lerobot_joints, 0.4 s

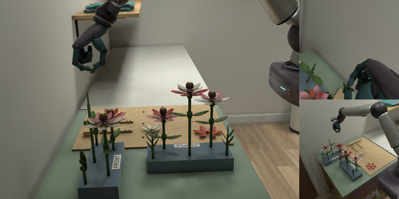R joints -3 47 9 57 -3 45 -2, 740 122 291, -9 3 -100, 97 20 -9, 2, tips 17 33 107, 19 57 108, 6 43 69, -10 41 62, -21 40 56. Torso joints 712. Base. Camera 572 1075 532, 0 -94 -33, -100 1 -4
{"j1.pos": -3.1, "j2.pos": 46.8, "j3.pos": 9.1, "j4.pos": 56.8, "j5.pos": -3.0, "j6.pos": 44.8, "j7.pos": -1.9, "grip.pos": 2, "thumb_x.pos": 17.4, "thumb_y.pos": 33.3, "thumb_z.pos": 106.8, "index_x.pos": 19.0, "index_y.pos": 57.1, "index_z.pos": 108.4, "middle_x.pos": 6.3, "middle_y.pos": 43.5, "middle_z.pos": 69.3, "ring_x.pos": -9.8, "ring_y.pos": 40.9, "ring_z.pos": 61.5, "little_x.pos": -21.3, "little_y.pos": 40.2, "little_z.pos": 55.8, "t1.pos": 712.3, "forward.pos": 0.0, "left.pos": 0.0, "turn_left.pos": 0.0}

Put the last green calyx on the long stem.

{"j1.pos": -7.0, "j2.pos": 55.7, "j3.pos": 15.6, "j4.pos": 43.1, "j5.pos": -2.2, "j6.pos": 52.0, "j7.pos": -12.6, "grip.pos": 0, "thumb_x.pos": 17.7, "thumb_y.pos": 34.9, "thumb_z.pos": 105.7, "index_x.pos": 19.3, "index_y.pos": 54.4, "index_z.pos": 107.2, "middle_x.pos": 6.2, "middle_y.pos": 43.4, "middle_z.pos": 69.5, "ring_x.pos": -9.9, "ring_y.pos": 40.7, "ring_z.pos": 61.5, "little_x.pos": -20.9, "little_y.pos": 40.2, "little_z.pos": 55.8, "t1.pos": 712.3, "forward.pos": 0.0, "left.pos": 0.0, "turn_left.pos": 0.0}
